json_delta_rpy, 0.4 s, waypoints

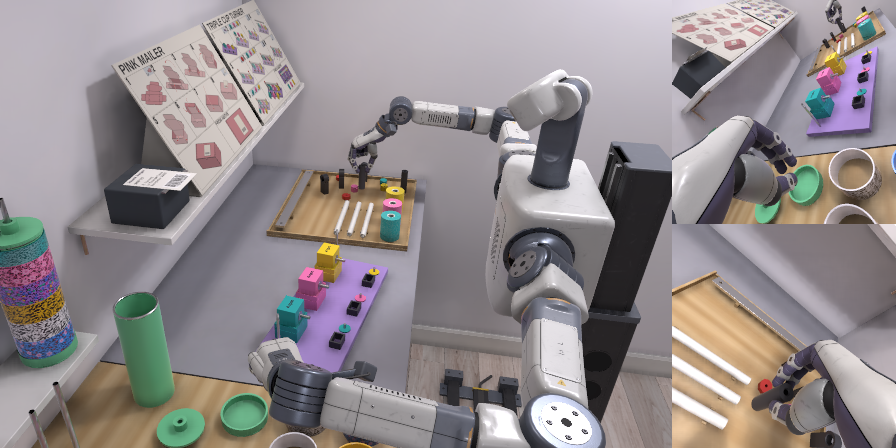R 495 -544 134, 1 0 -100, 100 2 1, 14, tips 15 32 124, 24 61 125, 7 61 125, -9 40 59, -21 39 53. L 489 424 172, 17 -29 -94, -47 81 -34, 5, tips 15 -37 124, 24 -57 125, 6 -56 126, -10 -40 66, -22 -39 60. Base. Camera 290 1060 861, 15 -85 -50, -98 -18 1

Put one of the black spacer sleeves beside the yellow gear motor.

{"right": {"position": {"x": 4.9, "y": 126.4, "z": 24.8}, "rotation": {"roll": 0.1, "pitch": 0.4, "yaw": 1.7}, "grip": 0.00, "thumb": {"thumb_x": 2.0, "thumb_y": 13.0, "thumb_z": -4.0}, "index": {"index_x": -1.1, "index_y": -6.1, "index_z": -2.0}, "middle": {"middle_x": -0.4, "middle_y": -6.0, "middle_z": -3.0}, "ring": {"ring_x": -1.0, "ring_y": 1.5, "ring_z": -2.0}, "little": {"little_x": 0.0, "little_y": 1.0, "little_z": -1.7}}, "left": {"position": {"x": 0.1, "y": 0.0, "z": -0.1}, "thumb": {"thumb_x": -0.1, "thumb_y": 0.0, "thumb_z": 0.0}, "index": {"index_x": 0.0, "index_y": -0.1, "index_z": 0.0}, "middle": {"middle_x": -0.5, "middle_y": -0.2, "middle_z": -0.2}, "ring": {"ring_x": -0.1, "ring_y": -0.3, "ring_z": 0.1}, "little": {"little_x": 0.1, "little_y": -0.1, "little_z": 0.0}}}
